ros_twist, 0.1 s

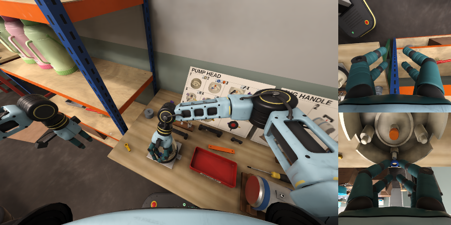R 306 47 73, -41 19 -89, -42 -91 0, 15, tips 19 -15 131, 19 16 131, -19 11 130, -19 -11 130. L 357 387 126, 0 0 -100, 49 87 0, 32, tips 19 24 131, 19 -24 131, -19 -24 131, -19 24 131. Base. Camera 130 2 598, 64 0 -77, 0 -100 0

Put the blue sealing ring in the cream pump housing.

right_twist: {linear: {x: -0.003, y: -0.002, z: -0.039}, angular: {x: 0.04, y: 0.00, z: 0.00}}
right_gripper: {position: 0.000}
right_thumb: {thumb_x: 0.000, thumb_y: 0.000, thumb_z: 0.000}
right_index: {index_x: 0.000, index_y: 0.000, index_z: 0.000}
right_middle: {middle_x: 0.000, middle_y: 0.000, middle_z: 0.000}
right_ring: {ring_x: 0.000, ring_y: 0.000, ring_z: 0.000}
left_twist: {linear: {x: 0.000, y: 0.000, z: 0.000}, angular: {x: 0.00, y: 0.00, z: 0.00}}
left_gripper: {position: 0.032}
left_thumb: {thumb_x: 0.000, thumb_y: 0.000, thumb_z: 0.000}
left_index: {index_x: 0.000, index_y: 0.000, index_z: 0.000}
left_middle: {middle_x: 0.000, middle_y: 0.000, middle_z: 0.000}
left_ring: {ring_x: 0.000, ring_y: 0.000, ring_z: 0.000}
cmd_vel: {linear: {x: 0.000, y: 0.000}, angular: {z: 0.00}}
